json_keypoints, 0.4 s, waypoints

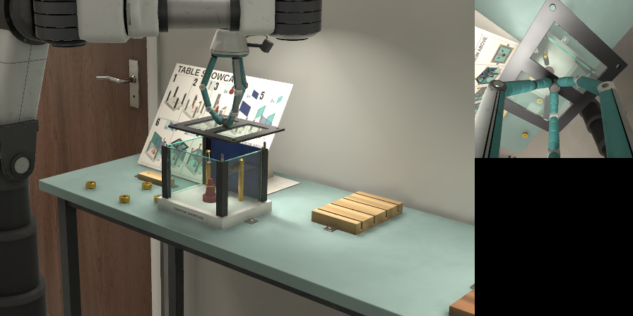R 466 -176 219, -5 -1 -100, -99 -9 5, 11, tips 0 -11 197, 10 7 198, -11 7 199. Base. Camera -795 -1333 637, 72 64 -28, 67 -74 1
{"arm": {"points": [471.7, -175.4, 339.1, 481.1, -174.6, 218.5, 450.1, -177.5, 220.1], "thumb": [0.0, -10.6, 197.2], "index": [10.2, 6.5, 198.2], "middle": [-11.4, 6.9, 198.5]}, "base": [0.0, 0.0, 0.000]}

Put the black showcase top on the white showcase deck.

{"arm": {"points": [473.4, -139.0, 321.2, 490.5, -137.0, 200.2, 444.7, -141.7, 202.4], "thumb": [0.0, 10.8, 188.7], "index": [-21.7, -10.5, 182.2], "middle": [21.5, -11.2, 181.5]}}
